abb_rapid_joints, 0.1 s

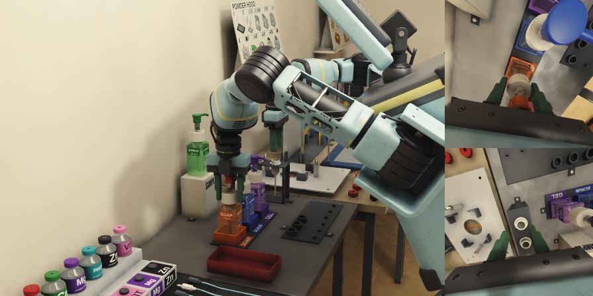R joints 134 54 -106 101 -81 86 -134, 512 -305 964, -1 0 -100, 1 100 0, 43. L joints 147 1 -139 85 135 -54 151, 531 40 913, -1 -1 -100, -99 -12 1, 48. Torso joints 405. Base. Camera -61 1424 1491, 39 -88 -28, -92 -40 -2
T_ROB_R: MoveAbsJ [133.6,53.7,-106.5,101.0,-80.5,85.7,-134.2], vmax, fine, tool0;
T_ROB_R: g_MoveTo 42.9;
T_ROB_L: MoveAbsJ [147.3,1.4,-138.7,84.8,134.8,-53.7,151.0], vmax, fine, tool0;
T_ROB_L: g_MoveTo 48.2;
Set_torso [404.7];
Set_base [0.0,0.0,0.0];

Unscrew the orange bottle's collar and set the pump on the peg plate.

T_ROB_L: MoveAbsJ [147.3,1.3,-138.7,84.8,134.8,-53.7,151.1], vmax, fine, tool0;
T_ROB_L: g_MoveTo 57.7;
Set_base [-0.1,-0.2,0.0];
